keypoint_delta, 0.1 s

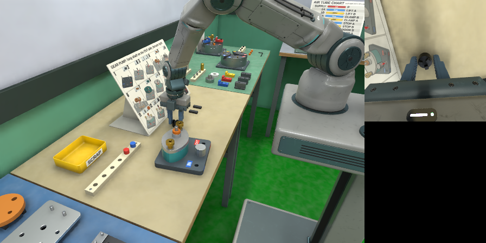R -29 531 861, 0 100 0, 92 0 -39, 34. Base. Camera 550, 0 52 85, 100 0 0

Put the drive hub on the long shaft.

R500500500514500494486500506 B500500500
